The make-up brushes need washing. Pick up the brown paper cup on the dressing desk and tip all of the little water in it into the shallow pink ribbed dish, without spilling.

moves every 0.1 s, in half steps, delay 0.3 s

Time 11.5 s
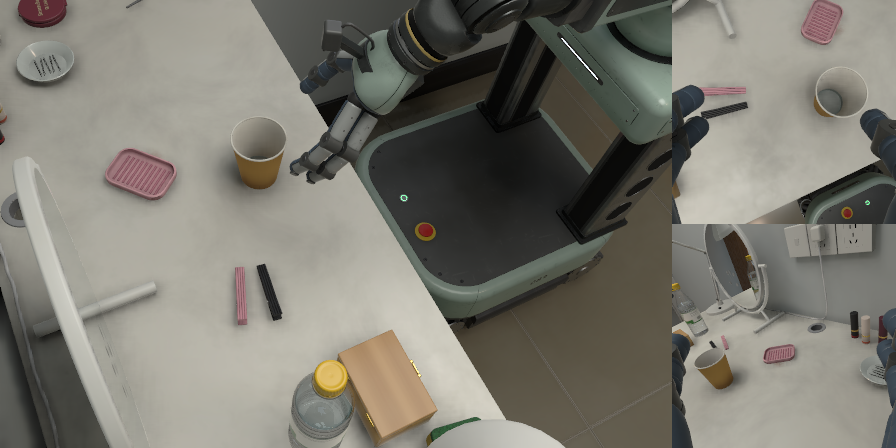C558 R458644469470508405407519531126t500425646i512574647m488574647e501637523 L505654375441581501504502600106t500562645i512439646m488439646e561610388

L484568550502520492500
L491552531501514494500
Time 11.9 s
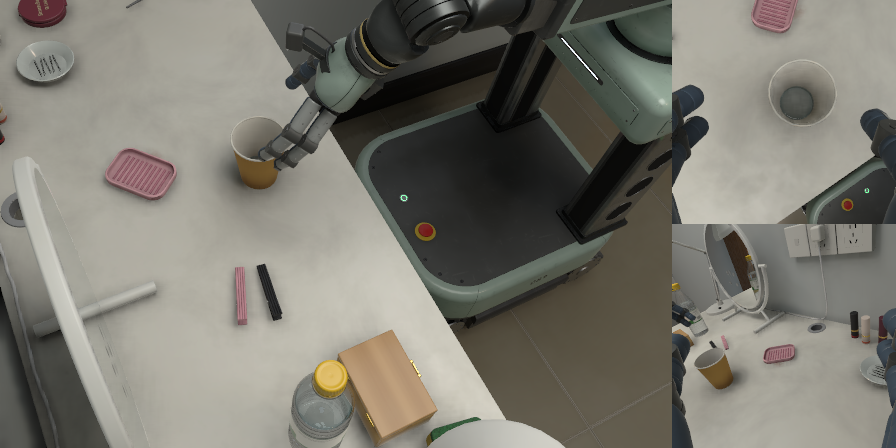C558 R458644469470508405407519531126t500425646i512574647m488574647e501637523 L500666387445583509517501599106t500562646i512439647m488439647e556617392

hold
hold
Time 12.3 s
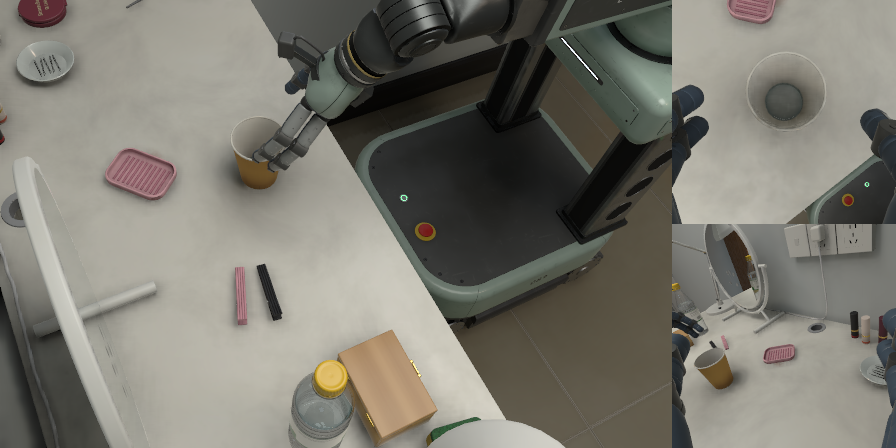C558 R458644469470508405407519531126t500425646i512574647m488574647e501637523 L499672390448584512522500598106t500562646i512439647m488439647e554622394

hold
L500496498
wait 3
L496510501t500494500i500505500m500505500
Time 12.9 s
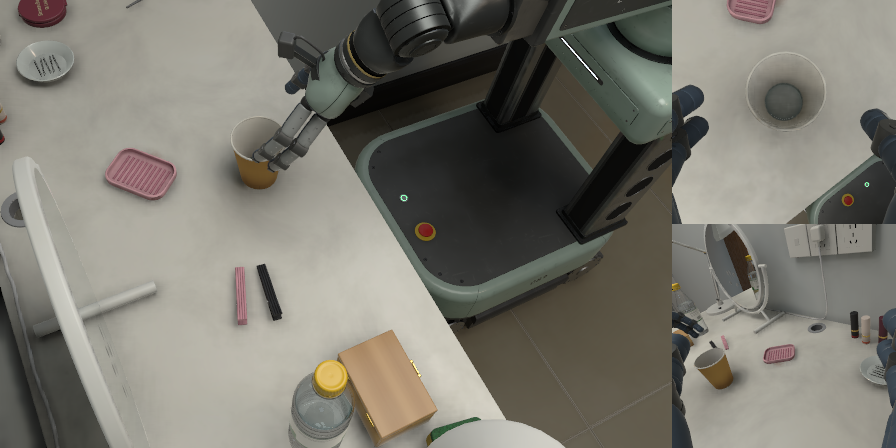C558 R458644469470508405407519531126t500425646i512574647m488574647e501637523 L499671390448584512522500598106t500562646i512439647m488439647e554622394

L491524504
L484544506i500505500m500505500
L479558509498502500500
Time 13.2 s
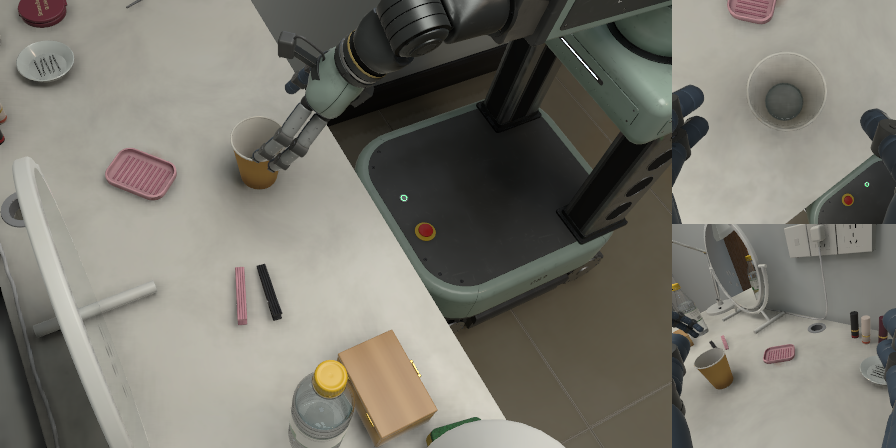C558 R458644469470508405407519531126t500425646i512574647m488574647e501637523 L499671390448584512522500598106t500562646i512439647m488439647e554622394

L477566509t500494501i500507501m500507501
L478568507t500499500i500501500m500501500
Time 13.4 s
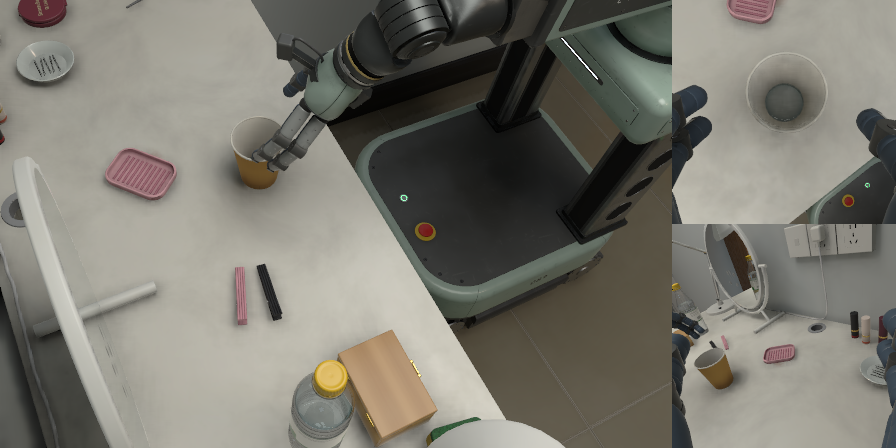C558 R458644469470508405407519531126t500425646i512574647m488574647e501637523 L499674390448584512522500598098t500558646i512443647m488443647e552625394

L482562506t500493501i500508501m500508501
L485552505t500502499i500498499m500498499
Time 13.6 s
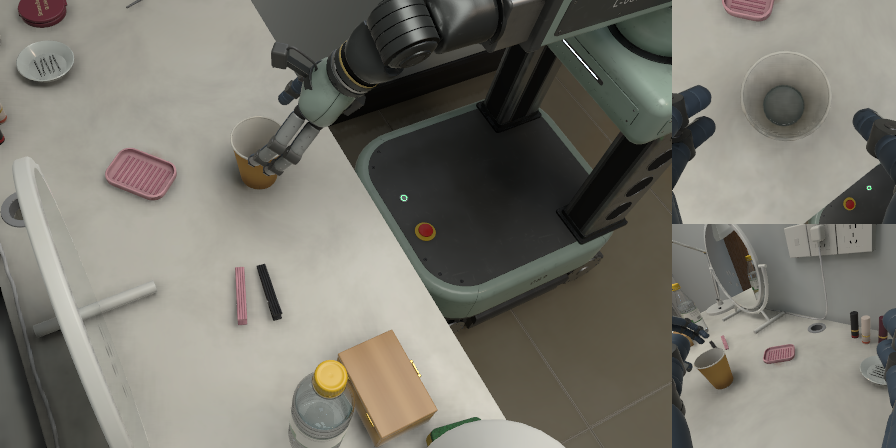C558 R458644469470508405407519531126t500425646i512574647m488574647e501637523 L497678390448584512522500598096t500557646i512444647m488444647e551627394

L489538504
L491526502
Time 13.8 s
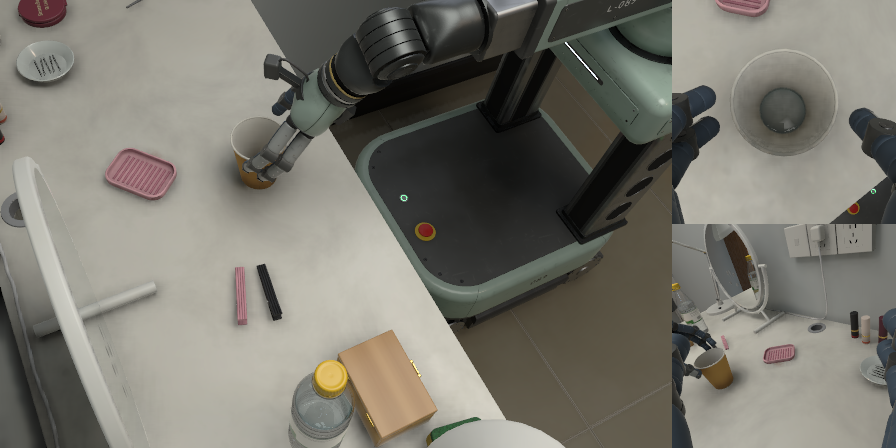C558 R458644469470508405407519531126t500425646i512574647m488574647e501637523 L495684391448585512522501597090t500554646i512447647m488447647e550631395

Lt500502500i500498500m500498500
hold
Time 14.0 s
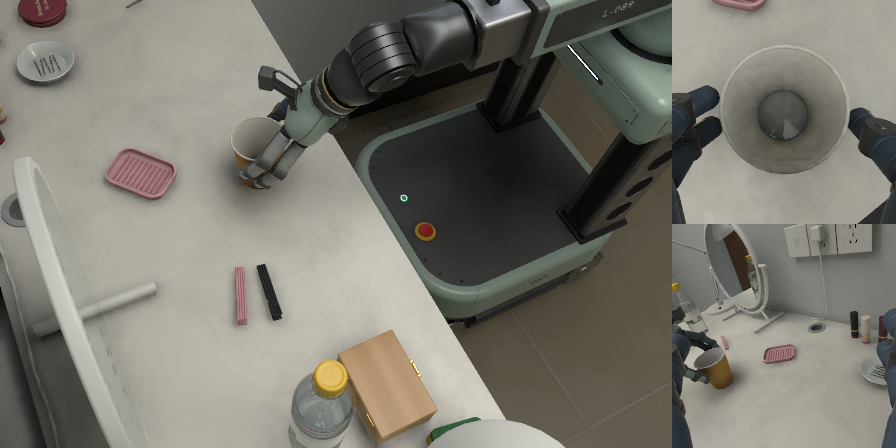C558 R458644469470508405407519531126t500425646i512574647m488574647e501637523 L493689392448585512523501597088t500553646i512448647m488448647e548636395

hold
hold
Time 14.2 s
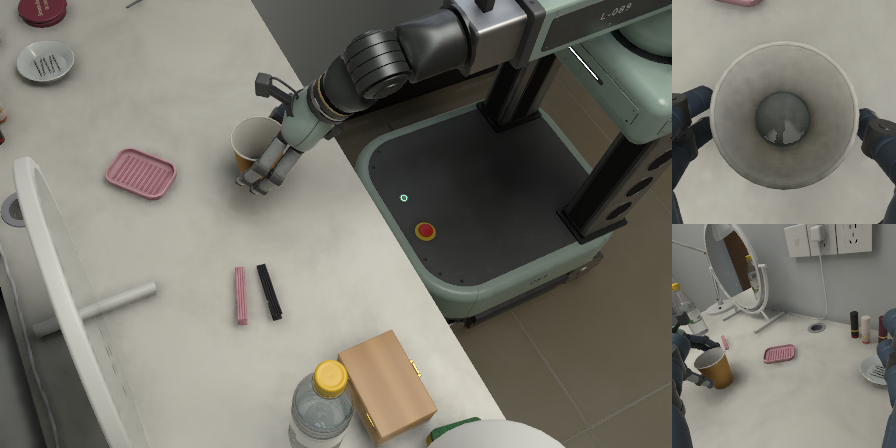C558 R458644469470508405407519531126t500425646i512574647m488574647e501637523 L493692392448585512523501597093t500556645i512446646m488446646e547638395

Lt500492500i500506500m500506500
Lt500486500i500512500m500512500
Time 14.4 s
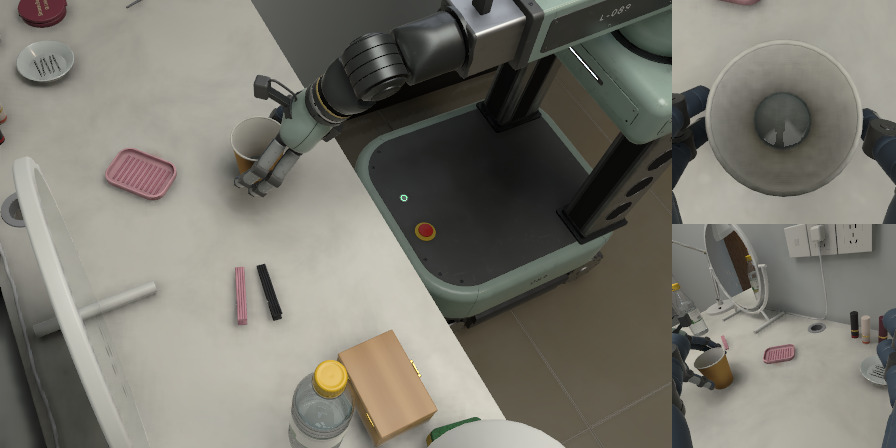C558 R458644469470508405407519531126t500425646i512574647m488574647e501637523 L493692392448585512523501597094t500556646i512445647m488445647e547638395

Lt500488500i500512500m500512500
Li500512500m500512500
Lt500497500i500510500m500510500
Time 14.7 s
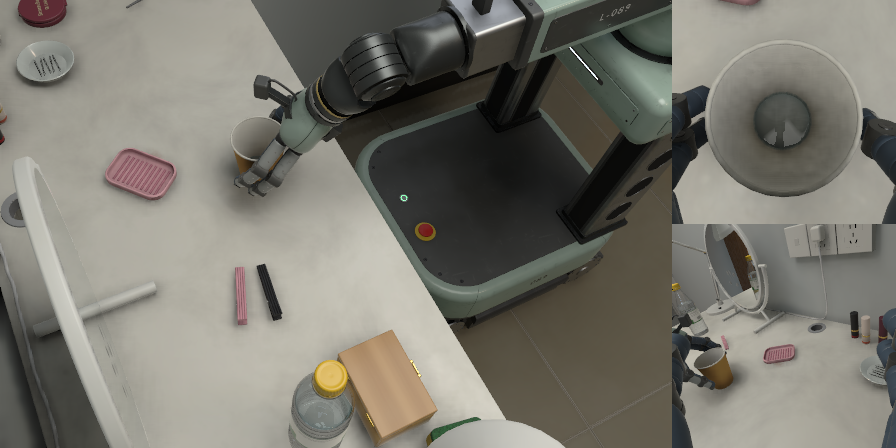C558 R458644469470508405407519531126t500425646i512574647m488574647e501637523 L493692392448585512523501597087t500552646i512448647m488448647e547638395

Lt500497500i500505500m500505500
Lt500495500i500504500m500504500
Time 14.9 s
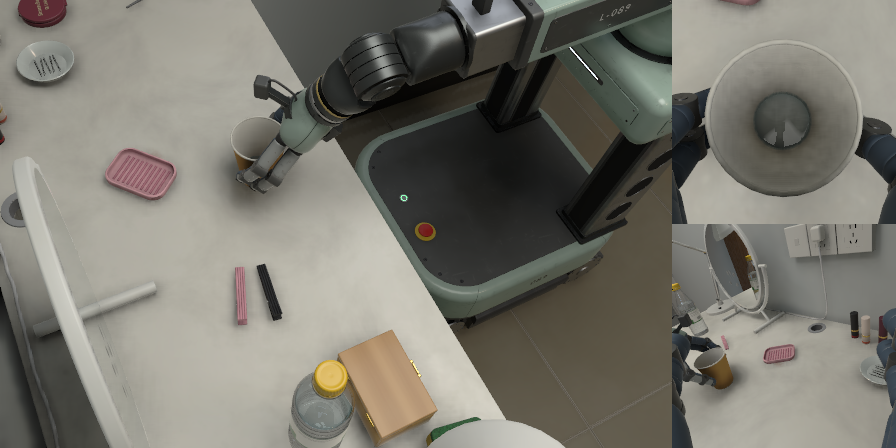C558 R458644469470508405407519531126t500425646i512574647m488574647e501637523 L493692392448585511522501597071t500544646i512456647m488456647e547638395

hold
Lt500500499i500501500m500501500
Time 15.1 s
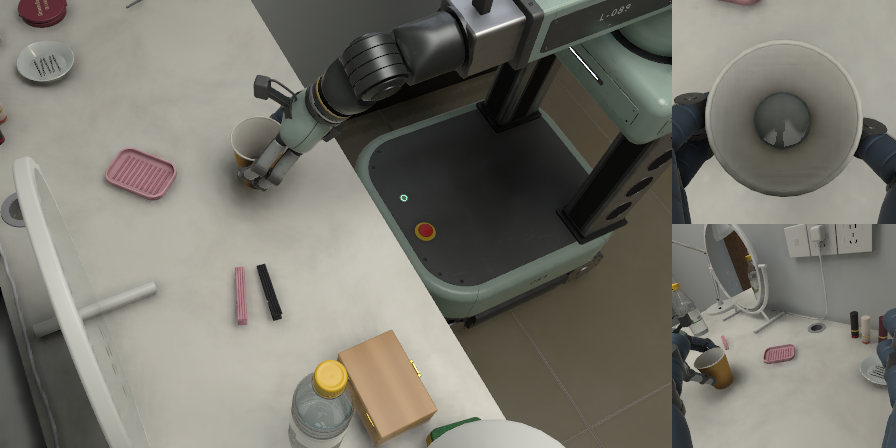C558 R458644469470508405407519531126t500425646i512574647m488574647e501637523 L493692392448585511522501597063t500542646i512462647m488462647e547638395

Lt500497500i500503500m500502500
Lt500495499i500505499m500504499
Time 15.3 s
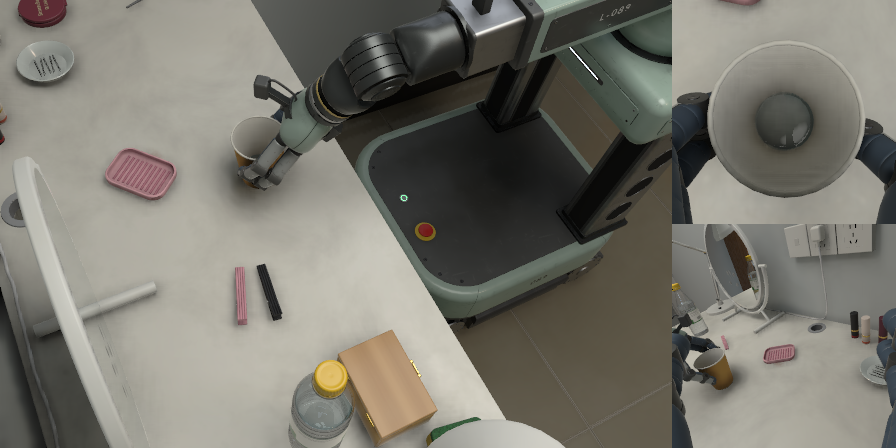C558 R458644469470508405407519531126t500425646i512574647m488574647e501637523 L493692392448585511522501597061t500541646i512463647m488463647e547638395

L499488498
L495474497498500500500t500494499i500505499m500505499
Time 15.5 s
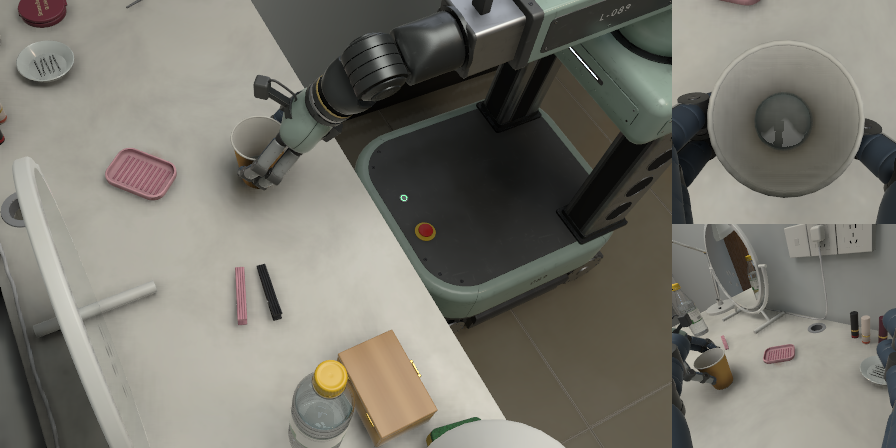C558 R458644469470508405407519531126t500425646i512574647m488574647e501637523 L493692392448585511522501597061t500541645i512463647m488463647e547638395

L480456491491504496500i500505500m500504500
L462446485480510491500
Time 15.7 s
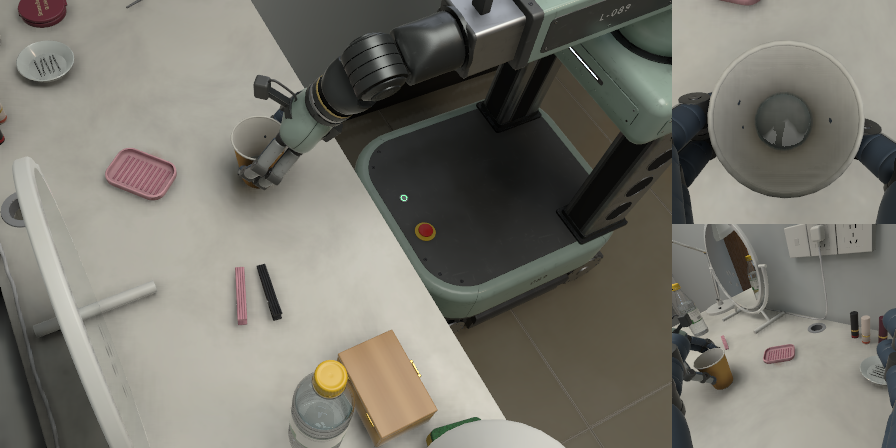C558 R458644469470508405407519531126t500425646i512574647m488574647e501637523 L493692392448585512523501597058t500540645i512464646m488465646e547637395

L441448473471514485500
L424458465465516483500
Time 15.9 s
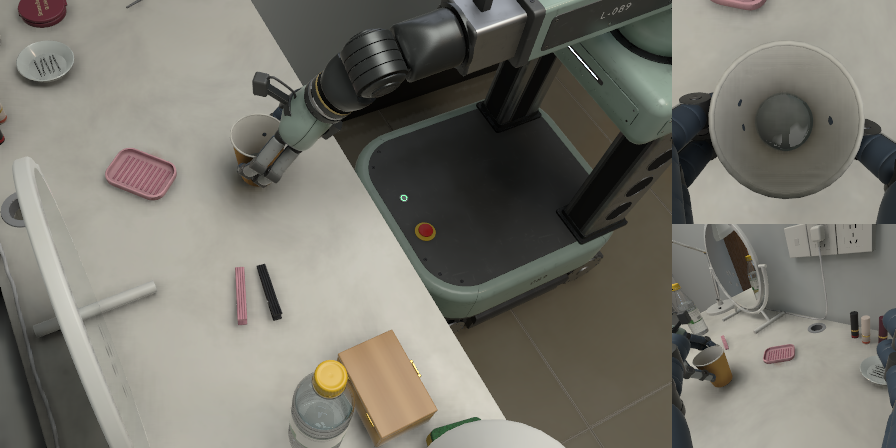C558 R458644469470508405407519531126t500425646i512574647m488574647e501637523 L492689391448585511523502597057t500539645i512464646m488465646e546635395

L412472463463518481500
L408484462461518480500
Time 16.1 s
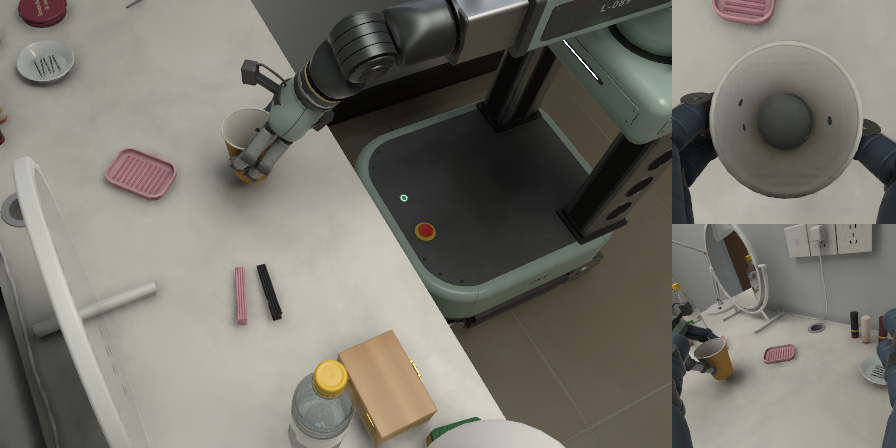C558 R458644469470508405407519531126t500425646i512574647m488574647e501637523 L487684389452588506527509596057t500539645i512465647m488465646e540630396

L408494462461518482500
L412502463461518482500t500494500i500505500m500504500
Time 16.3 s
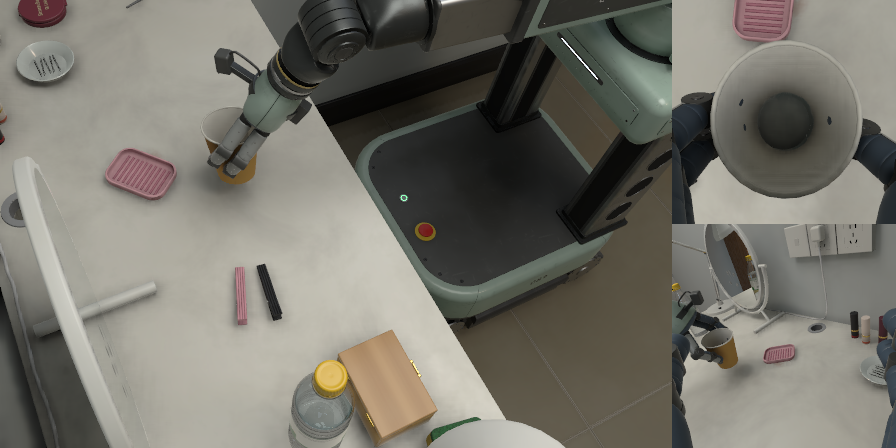C558 R458644469470508405407519531126t500425646i512574647m488574647e501637523 L482682387456590500531515594056t500539645i512465647m488466646e535628396

L418508466463518483500
L427512470463518483500
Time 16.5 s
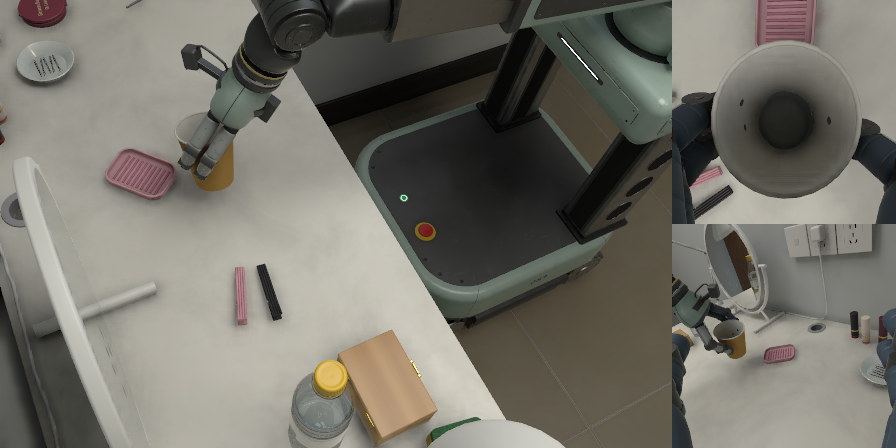C558 R458644469470508405407519531126t500425646i512574647m488574647e501637523 L474681383461592493537523590056t500539645i512465647m488466646e525626396

L442512476467516484500
L455510481472512487500i500504499
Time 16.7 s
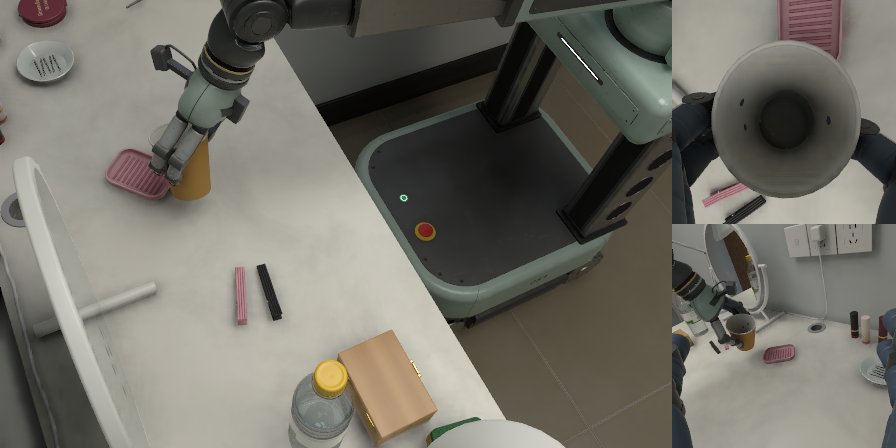C558 R458644469470508405407519531126t500425646i512574647m488574647e501637523 L467681380465592484543531585055t500538645i512465647m488466647e515625397

L470506487480508491500t500496499i500503499m500503499
L483504492487506495500t500498500m500502500
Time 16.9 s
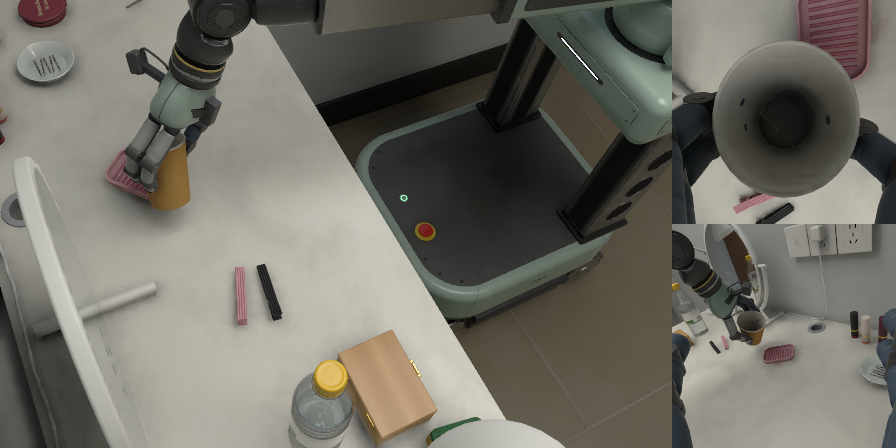C558 R458644469470508405407519531126t500425646i512574647m488574647e501637523 L461683377469592476550537579055t500538645i512466647m488466647e506626398

L492502498i500502500m500501500
hold
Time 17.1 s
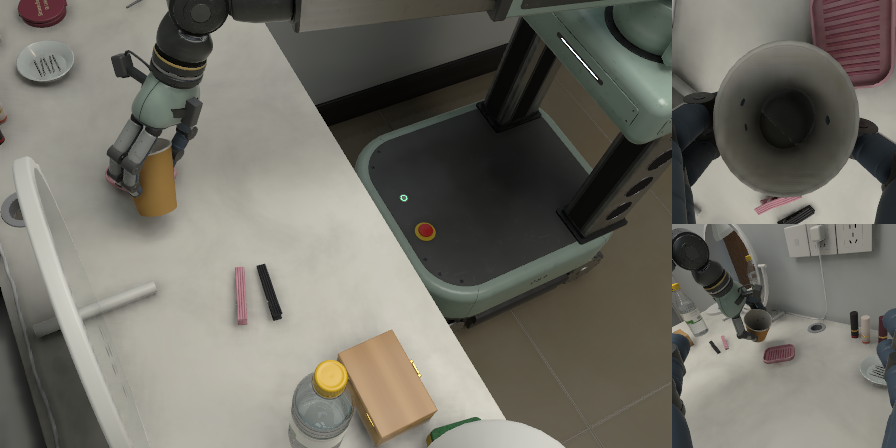C558 R458644469470508405407519531126t500425646i512574647m488574647e501637523 L457684375472591469554542573054t500538645i512466647m488467647e498628400

Lt500497500m500502500
Lt500496499i500503499
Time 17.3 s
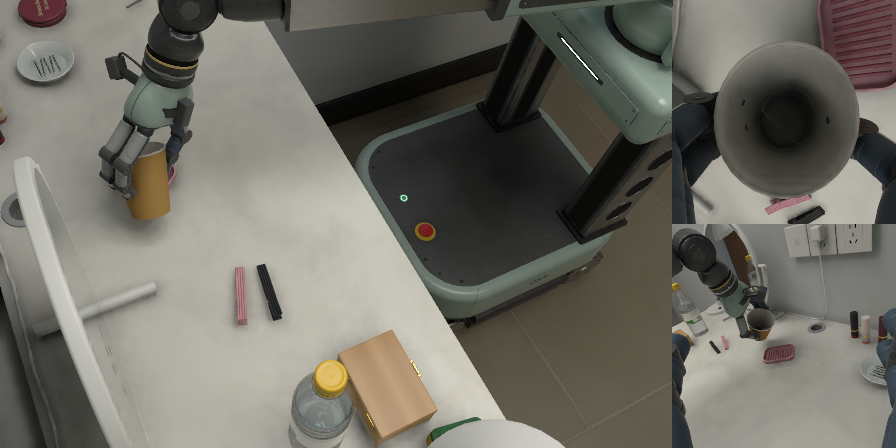C558 R458644469470508405407519531126t500425646i512574647m488574647e501637523 L456684375473590467556543571055t500538645i512466646m488467647e497628401

Lm500503499
L500498498
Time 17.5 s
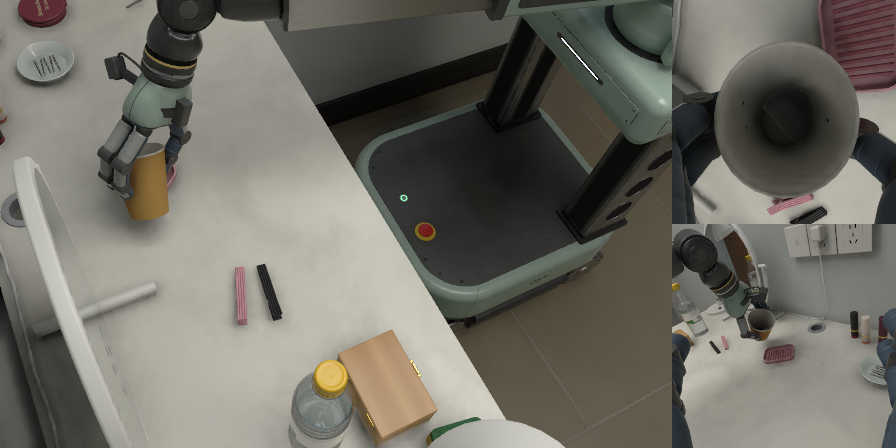C558 R458644469470508405407519531126t500425646i512574647m488574647e501637523 L456684375473590467556543571055t500538646i512466647m488466647e497629401

L500498498498502500500t500497500
L498498500494504499500i500503500m500502500
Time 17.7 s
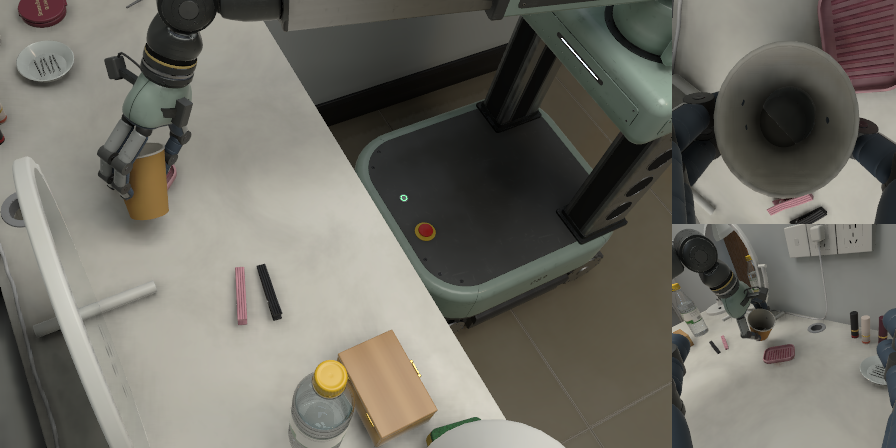C558 R458644469470508405407519531126t500425646i512574647m488574647e501637523 L456684375473590467556543571055t500538645i512466647m488466647e497629401

L496502501486506497500t500496500
L493504504477510492500t500495500m500503500
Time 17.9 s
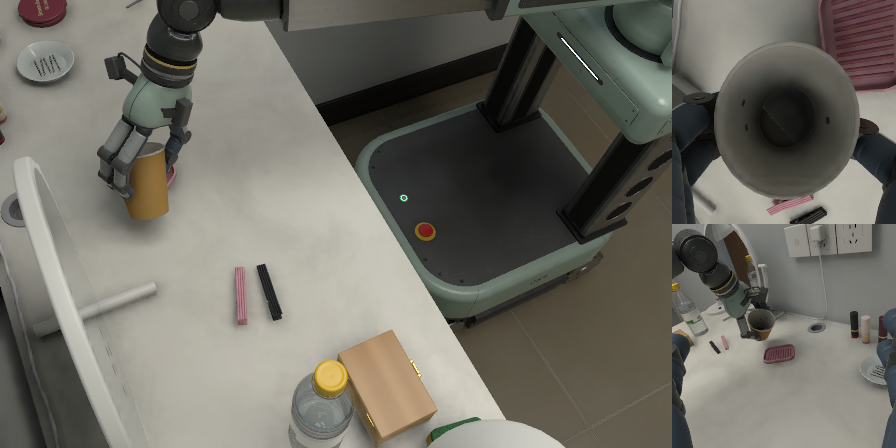C558 R458644469470508405407519531126t500425646i512574647m488574647e501637523 L456684375473590467556543571054t500538645i512466646m488467646e497629401

L493508504469514491500
L490508506463516491500t500497500m500503500
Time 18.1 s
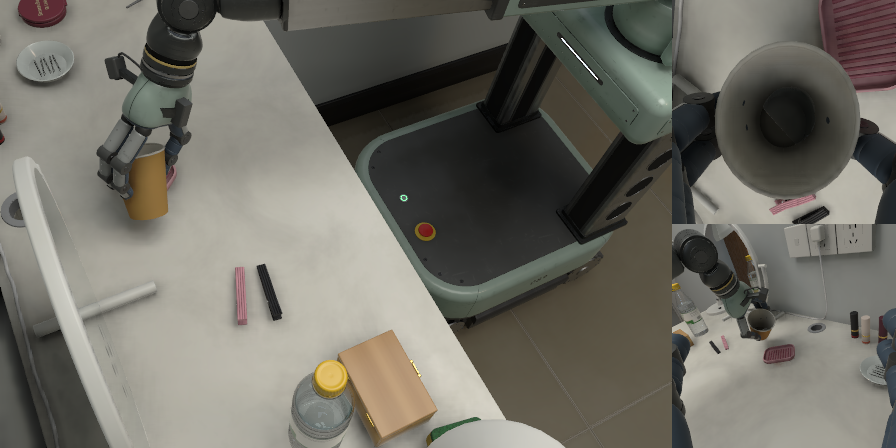C558 R458644469470508405407519531126t500425646i512574647m488574647e501637523 L455684375473590465557544569054t500538645i512466646m488467646e497629401

L490510508463518493500m500502500
L489514510463518493500t500498500i500502500
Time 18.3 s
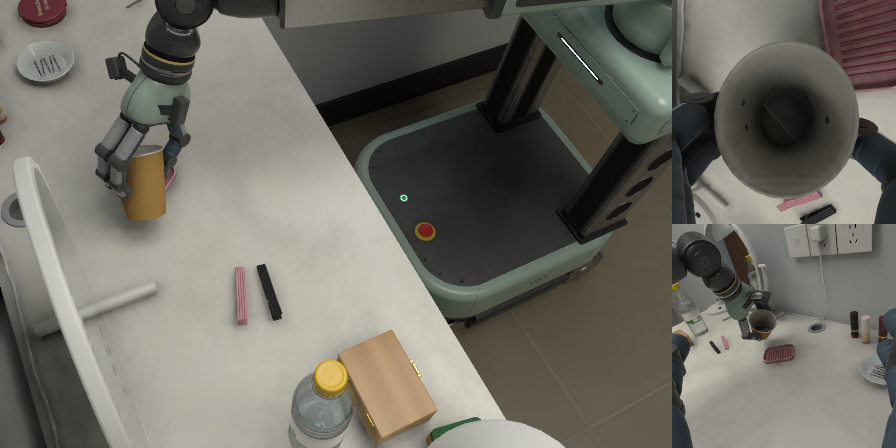C558 R458644469470508405407519531126t500425646i512574647m488574647e501637523 L455685375474587458561549562054t500537646i512466646m488467647e495631406

L491514510465516494500m500501500
L492512508466514496500t500499500
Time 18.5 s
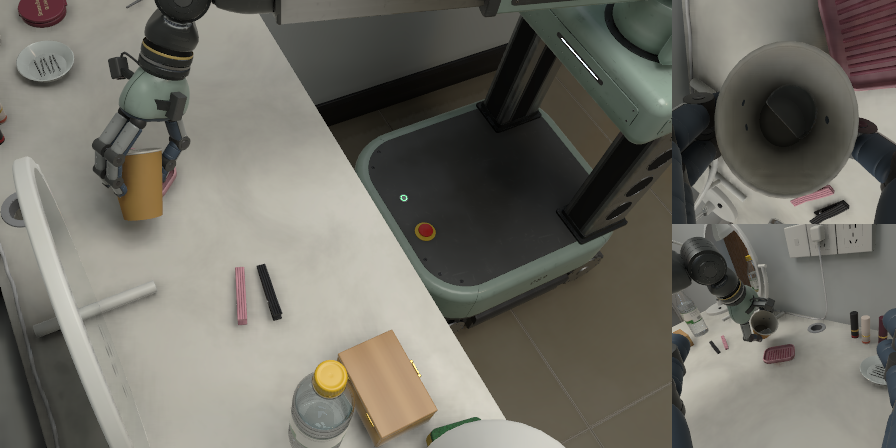C558 R458644469470508405407519531126t500425646i512574647m488574647e501637523 L454686375473582450565554553054t500538646i512466646m488467647e495634410

L494512507470512497500i500501500
L496510507476512498500
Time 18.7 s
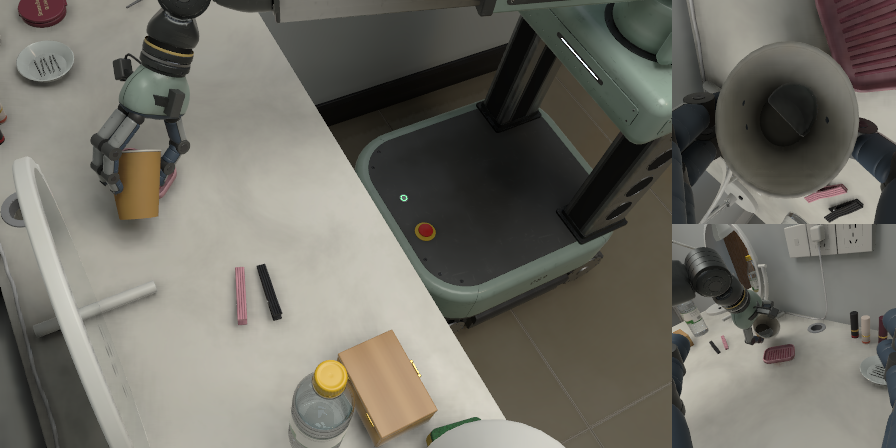C558 R458644469470508405407519531126t500425646i512574647m488574647e501637523 L453687376472577443569557544054t500538646i512466647m488467647e495638414

L498508508480510497500
L499506506484508498500
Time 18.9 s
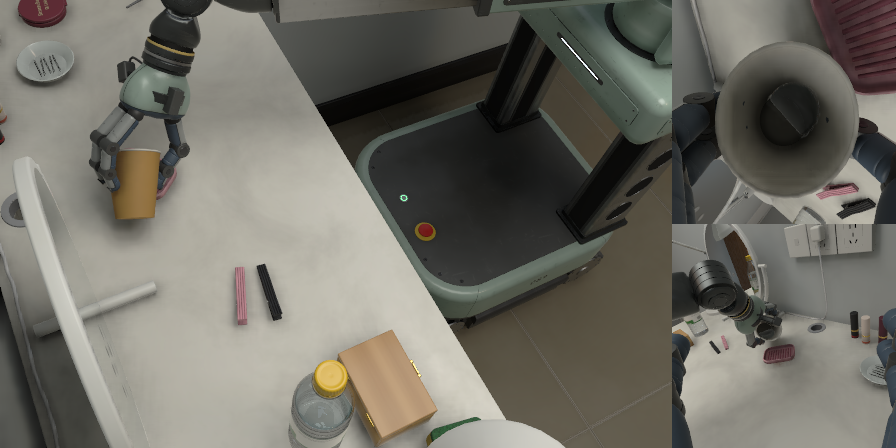C558 R458644469470508405407519531126t500425646i512574647m488574647e501637523 L452688377471572437571560536055t500538646i512466647m488467647e495642418

L497504503486506499500t500498500i500502500
L498504501488504499500t500497499
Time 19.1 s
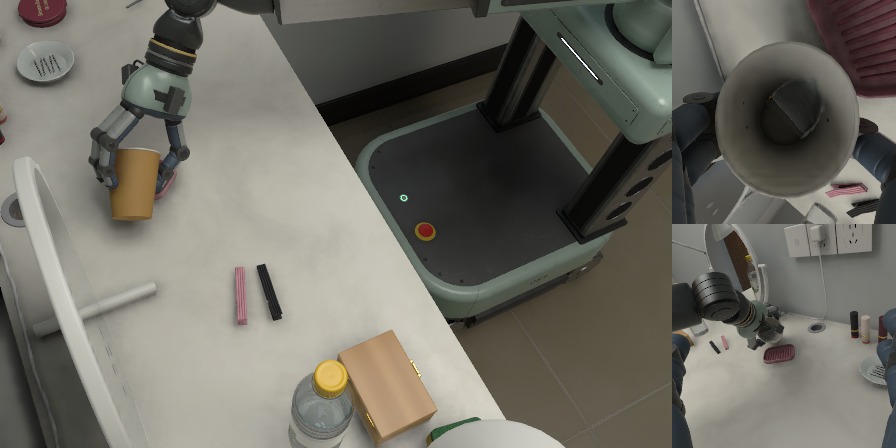C558 R458644469470508405407519531126t500425646i512574647m488574647e501637523 L452689377469569434572562531055t500538646i512466647m488467647e495643419

L500504502490504500500
L500502502492504500500
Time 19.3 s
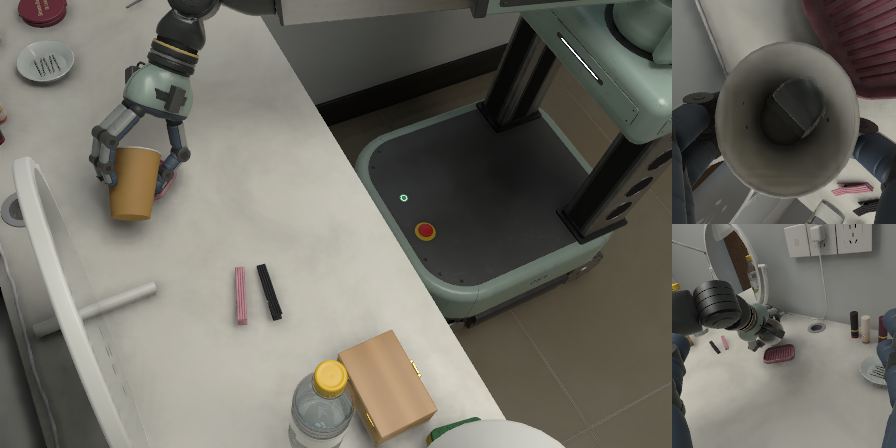C558 R458644469470508405407519531126t500425646i512574647m488574647e501637523 L452689378468565431574563525055t500538646i512466647m488467647e496646422

L500502502494504501500
L500502502494504501500m500502499
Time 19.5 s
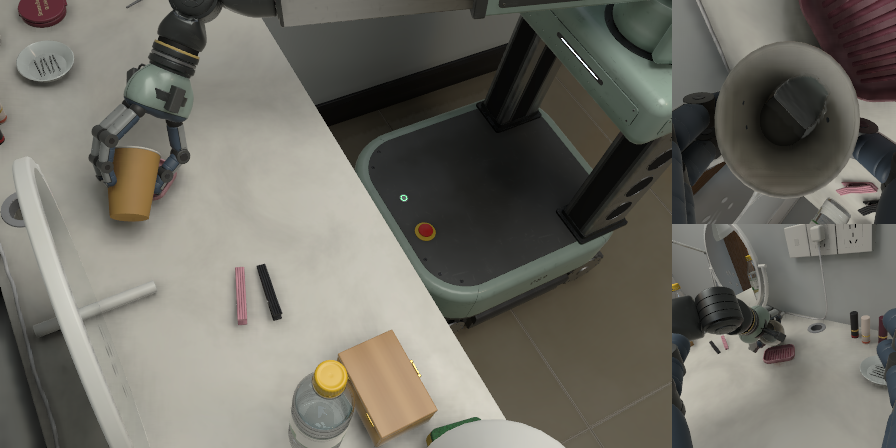C558 R458644469470508405407519531126t500425646i512574647m488574647e501637523 L451690378468564430574563523055t500538646i512466647m488467647e496647422

L500502502494502501500
L500500502494502501500
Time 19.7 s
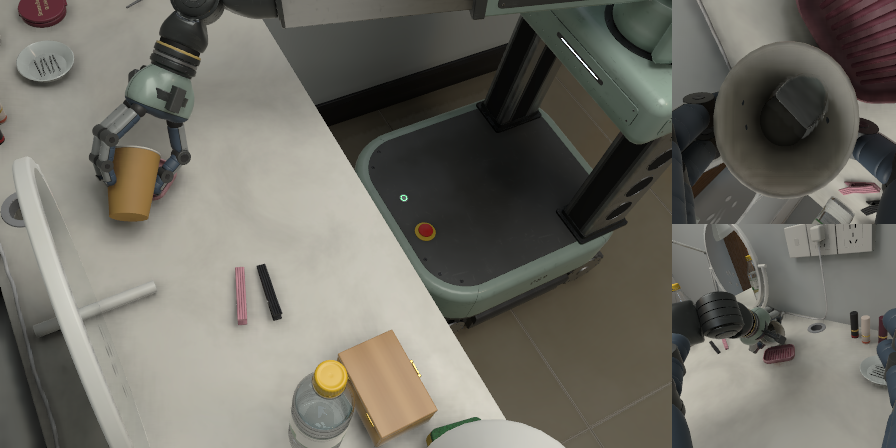C558 R458644469470508405407519531126t500425646i512574647m488574647e501637523 L451690378467562429574564520055t500538645i512466647m488466647e496649423

L500500500494502501500t500496500i500503500
L500500500t500495500i500504500m500503500
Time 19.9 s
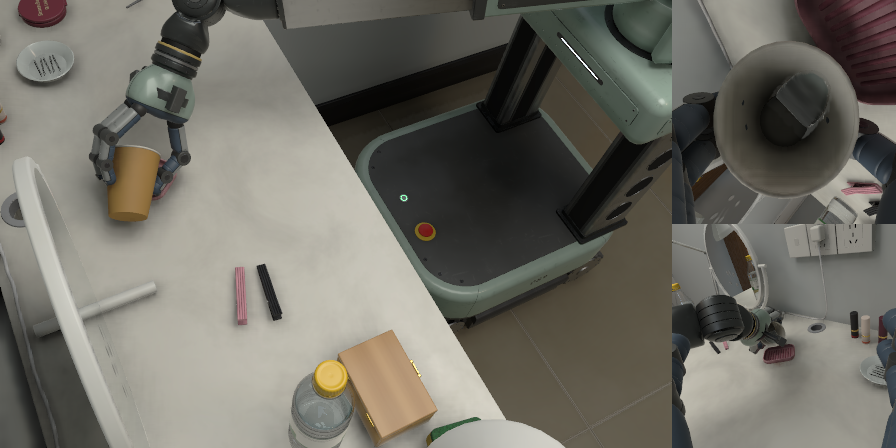C558 R458644469470508405407519531126t500425646i512574647m488574647e501637523 L451690378466560428574564519055t500538645i512466647m488467647e497649424

L502500500496502499500
L500500502494502499500t500496500i500504499
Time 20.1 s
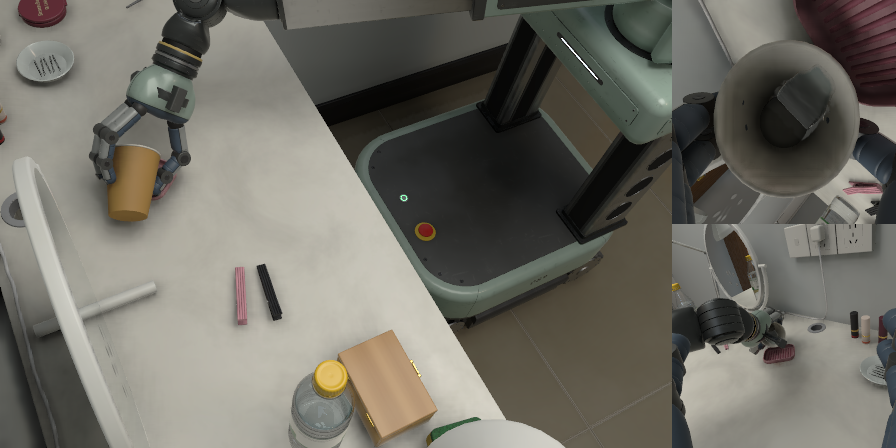C558 R458644469470508405407519531126t500425646i512574647m488574647e501637523 L451690378466559427574565517055t500538645i512466647m488467646e497650424

L500500502494504501500t500497499i500503499
L500500502494504501500t500498499i500502499m500502499
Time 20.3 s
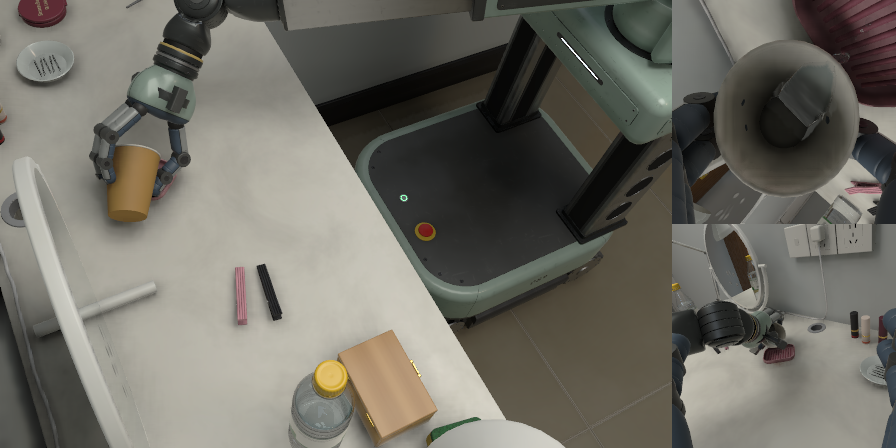C558 R458644469470508405407519531126t500425646i512574647m488574647e501637523 L451690378465558426574565516054t500538646i512466647m488467646e497651425

Lt500498500m500501500
L500498502494502501500t500498500i500501500
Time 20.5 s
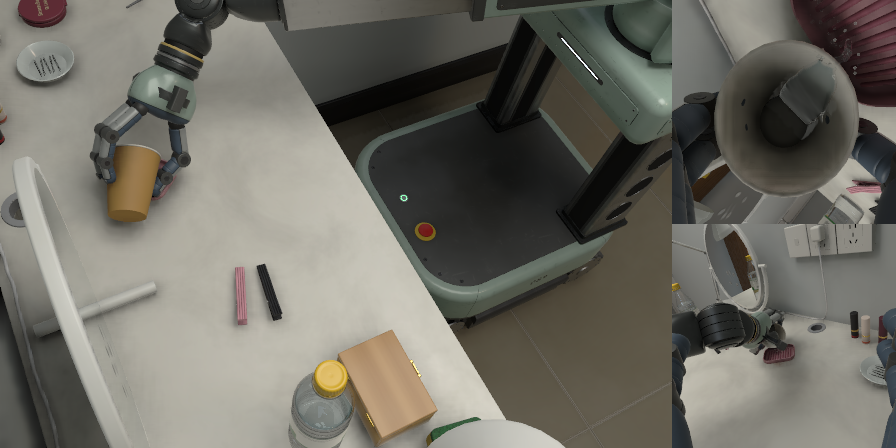C558 R458644469470508405407519531126t500425646i512574647m488574647e501637523 L451691378465557426575565514054t500538646i512466647m488467647e497651425

L500498502494502501500t500496500i500502500
L500500502494502501500t500495500i500503500m500503500
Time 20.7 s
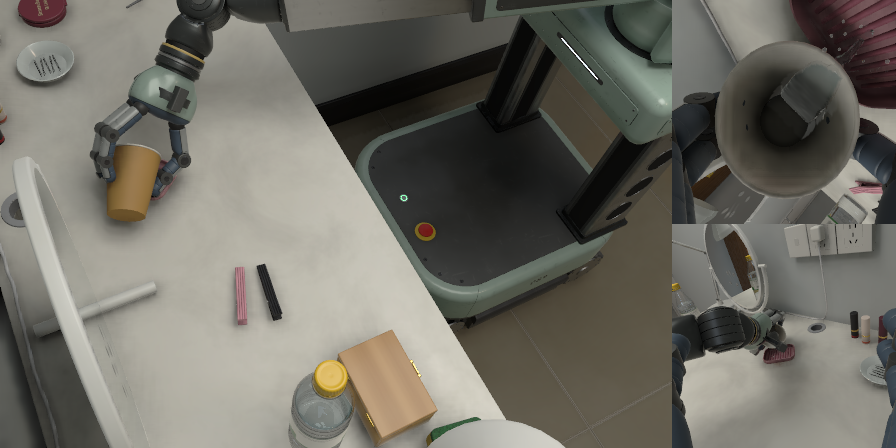C558 R458644469470508405407519531126t500425646i512574647m488574647e501637523 L451691379464556425575565512054t500538645i512466646m488467646e498652426

L501500502494502501500
L500500502494502501500t500497500
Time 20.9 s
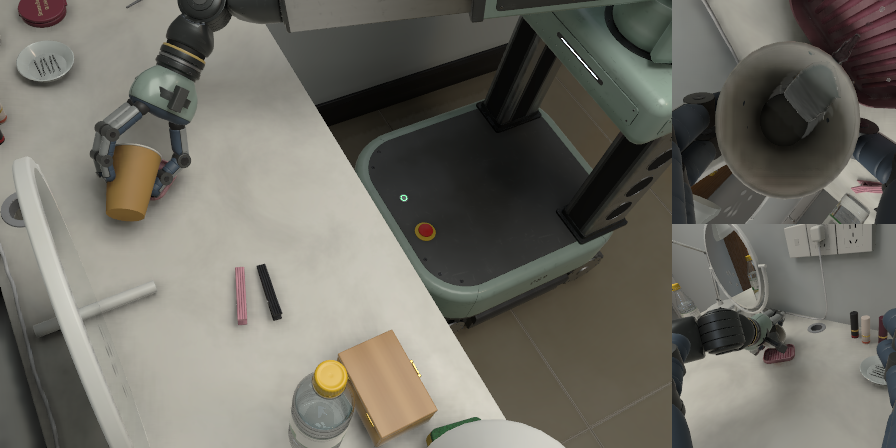C558 R458644469470508405407519531126t500425646i512574647m488574647e501637523 L451691379463554424575566510055t500538646i512466647m488467647e498653426

L500498502494504501500i500503500m500502500
Lt500498500i500502500
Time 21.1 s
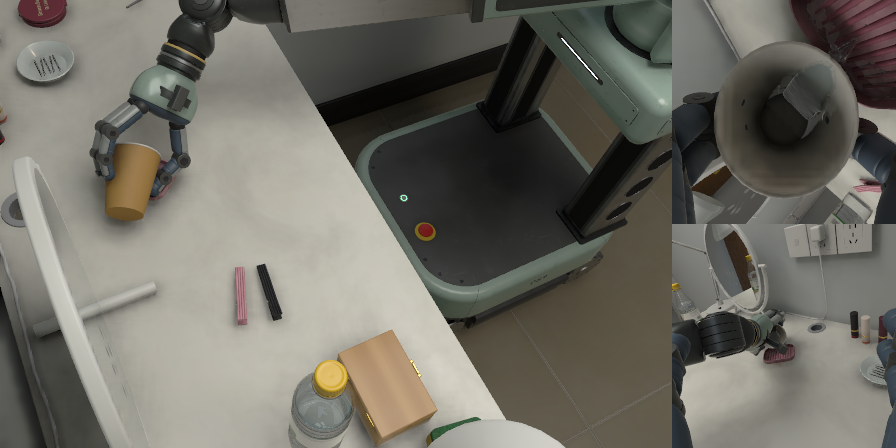C558 R458644469470508405407519531126t500425646i512574647m488574647e501637523 L451691379463553424575566509054t500538646i512466647m488467647e498653427

L500498500494504499500
L500498500494502501500t500499499m500501499
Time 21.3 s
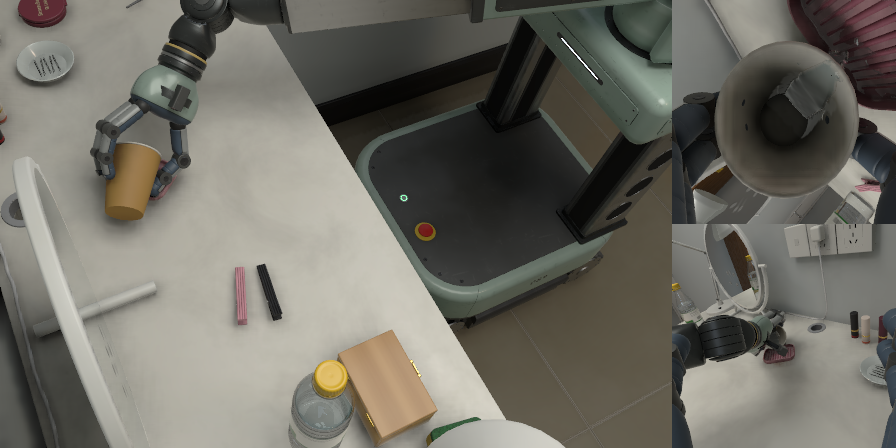C558 R458644469470508405407519531126t500425646i512574647m488574647e501637523 L451691379462551423575566507054t500538646i512466647m488467647e498654427

L500498502492504500500
L501496502492504500500i500501500
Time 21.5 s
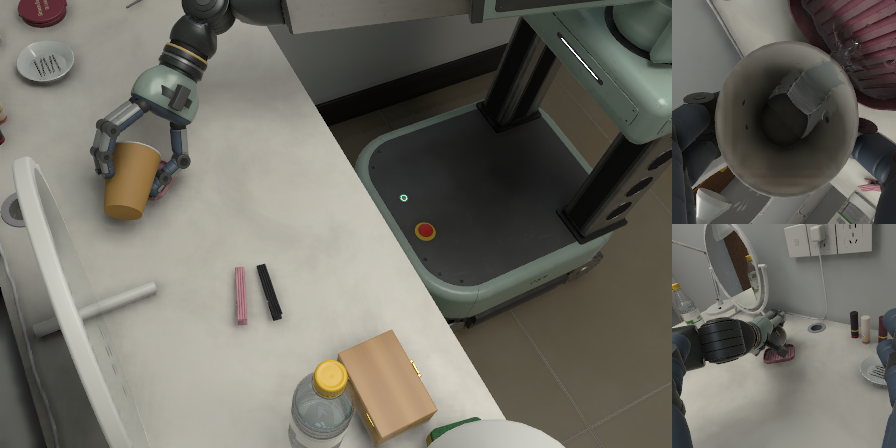C558 R458644469470508405407519531126t500425646i512574647m488574647e501637523 L451691379461550423575566505054t500538646i512466647m488467647e499655428

L501496502492504500500t500497500i500502500m500501500
L501496502492504500500t500494500i500504499m500503500
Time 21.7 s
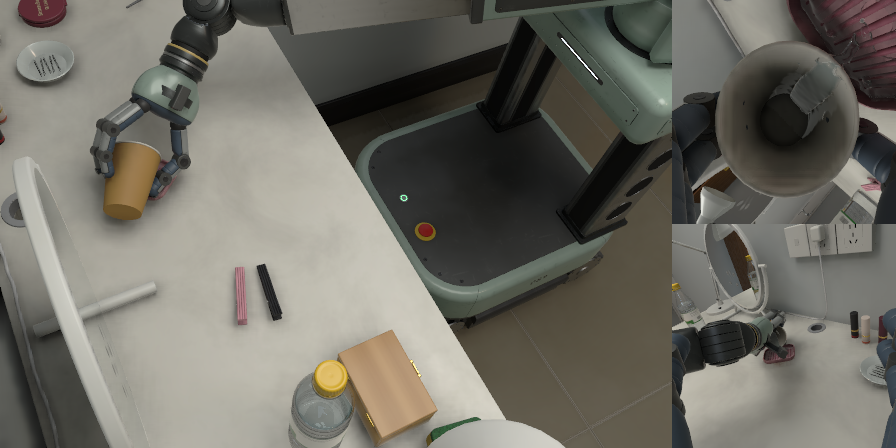C558 R458644469470508405407519531126t500425646i512574647m488574647e501637523 L450691379461549422575566504055t500538646i512466647m488467647e499655428

L499496504489504502500t500493500m500504500
L499496506487506501500t500494499
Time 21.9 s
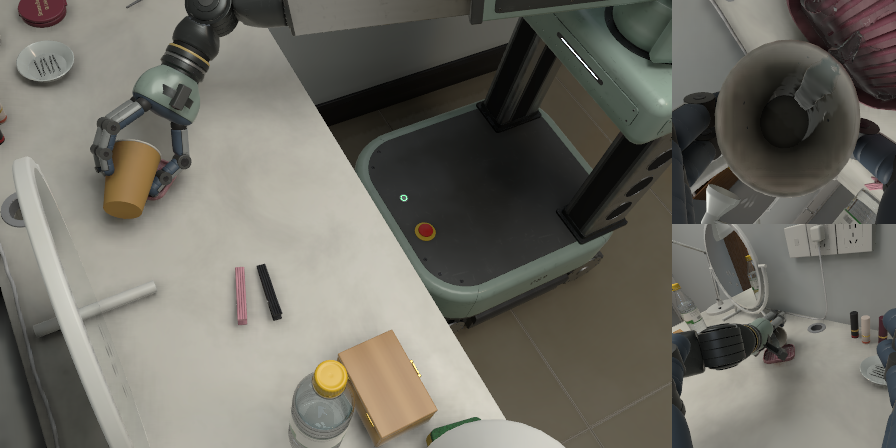C558 R458644469470508405407519531126t500425646i512574647m488574647e501637523 L450690380460547421575566501055t500539645i512466647m488467646e499656428

L499496506485506503500t500496500m500503500
L501492506483508502500t500497500i500503500m500502500
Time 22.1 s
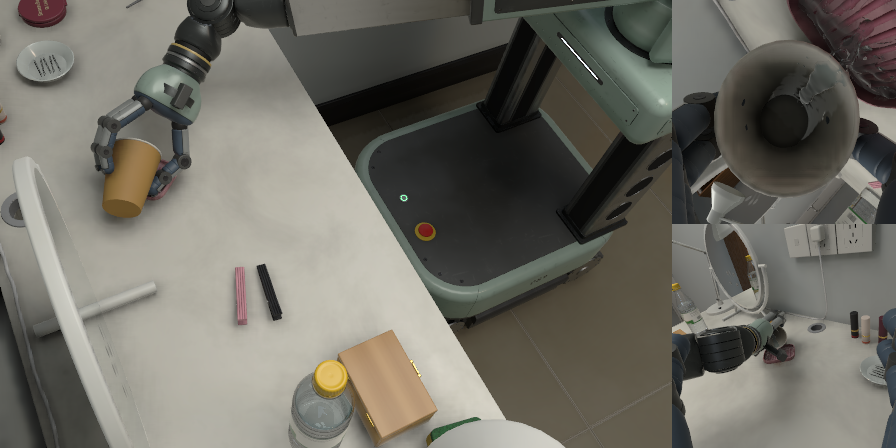C558 R458644469470508405407519531126t500425646i512574647m488574647e501637523 L450690380459545421575566498054t500538646i512466647m488467646e500657429

L500488508481510504500t500498500i500502500
L500482508477510503500m500501500
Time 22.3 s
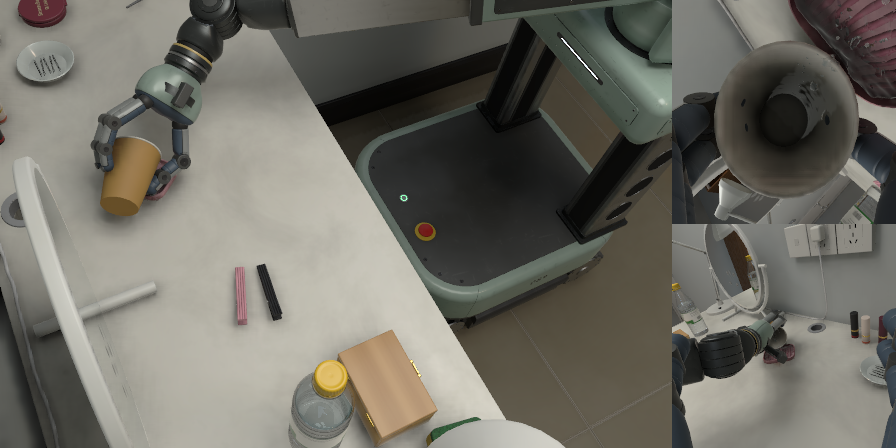C558 R458644469470508405407519531126t500425646i512574647m488574647e501637523 L450690380457540419574566494053t500537646i512466646m488467647e501659430

L500478510474512504500t500499500
L500474510472512504500
